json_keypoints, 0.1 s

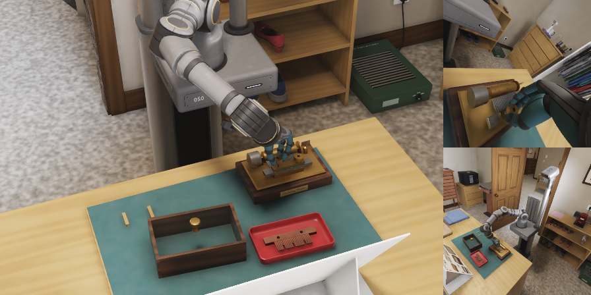R 521 38 104, 0 0 -100, -45 89 0, 15, tips 13 25 104, 20 53 105, 6 53 105. Base. Camera 1693 -472 1221, -73 23 -65, 33 94 -3
{"arm": {"points": [521.1, 37.6, 223.5, 528.5, 22.4, 103.4, 512.7, 53.7, 103.6], "thumb": [12.6, 25.3, 104.3], "index": [20.3, 52.8, 105.4], "middle": [5.6, 53.2, 104.9]}, "base": [0.0, 0.0, 0.000]}

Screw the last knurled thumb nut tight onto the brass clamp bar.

{"arm": {"points": [519.5, 34.5, 221.0, 524.4, 27.7, 100.9, 515.4, 45.7, 101.2], "thumb": [12.6, 29.8, 103.4], "index": [19.3, 50.3, 104.4], "middle": [5.5, 50.7, 103.9]}}
